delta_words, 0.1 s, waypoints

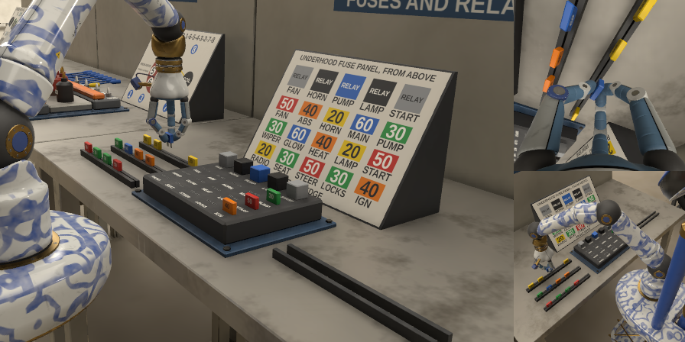R -190 319 1291, 1 100 0, 80 0 59, 4, tips 0 -13 145, 6 6 143, -6 6 144. Base. Camera 1258, 1 29 96, 100 -3 0

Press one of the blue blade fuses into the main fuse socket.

R right 22 up 43 near 38 tipaway 0 close 4t500515491i486490490m514489489 B500500500
